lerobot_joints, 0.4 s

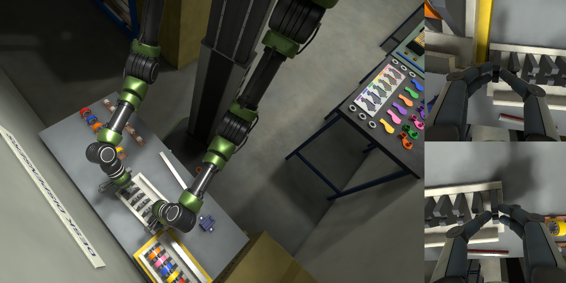R joints -14 27 56 37 -69 106, 621 -27 927, 0 -2 -100, -20 -98 2, 11, tips 0 -14 145, 12 14 146, -12 14 146. L joints 3 30 51 39 -84 67, 657 177 925, 17 0 -99, -19 -98 -3, 11, tips 0 15 145, 12 -13 146, -12 -13 146. Torso joints 806. Base. Camera 740 271 1916, -45 -10 -89, -51 84 17
{"right_j1.pos": -13.8, "right_j2.pos": 26.9, "right_j3.pos": 56.3, "right_j4.pos": 37.5, "right_j5.pos": -68.9, "right_j6.pos": 105.6, "right_grip.pos": 9, "right_thumb_x.pos": 0.0, "right_thumb_y.pos": -14.1, "right_thumb_z.pos": 145.2, "right_index_x.pos": 11.5, "right_index_y.pos": 13.9, "right_index_z.pos": 146.5, "right_middle_x.pos": -11.5, "right_middle_y.pos": 13.7, "right_middle_z.pos": 146.4, "left_j1.pos": 2.6, "left_j2.pos": 29.6, "left_j3.pos": 51.3, "left_j4.pos": 39.3, "left_j5.pos": -84.3, "left_j6.pos": 67.4, "left_grip.pos": 9, "left_thumb_x.pos": 0.0, "left_thumb_y.pos": 15.2, "left_thumb_z.pos": 145.0, "left_index_x.pos": 11.5, "left_index_y.pos": -12.8, "left_index_z.pos": 146.4, "left_middle_x.pos": -11.5, "left_middle_y.pos": -12.6, "left_middle_z.pos": 146.2, "t1.pos": 806.2, "forward.pos": 0.0, "left.pos": 0.0, "turn_left.pos": 0.0}

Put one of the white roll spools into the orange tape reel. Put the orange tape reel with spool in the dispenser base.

{"right_j1.pos": -13.8, "right_j2.pos": 25.8, "right_j3.pos": 63.7, "right_j4.pos": 36.2, "right_j5.pos": -73.9, "right_j6.pos": 109.6, "right_grip.pos": 13, "right_thumb_x.pos": 0.0, "right_thumb_y.pos": -16.7, "right_thumb_z.pos": 145.1, "right_index_x.pos": 11.5, "right_index_y.pos": 16.2, "right_index_z.pos": 146.4, "right_middle_x.pos": -11.5, "right_middle_y.pos": 16.1, "right_middle_z.pos": 146.3, "left_j1.pos": 4.2, "left_j2.pos": 21.0, "left_j3.pos": 68.2, "left_j4.pos": 39.9, "left_j5.pos": -93.4, "left_j6.pos": 58.6, "left_grip.pos": 13, "left_thumb_x.pos": 0.0, "left_thumb_y.pos": 17.4, "left_thumb_z.pos": 144.9, "left_index_x.pos": 11.5, "left_index_y.pos": -16.6, "left_index_z.pos": 146.4, "left_middle_x.pos": -11.5, "left_middle_y.pos": -15.4, "left_middle_z.pos": 146.1, "t1.pos": 806.1, "forward.pos": 0.0, "left.pos": 0.0, "turn_left.pos": 0.0}
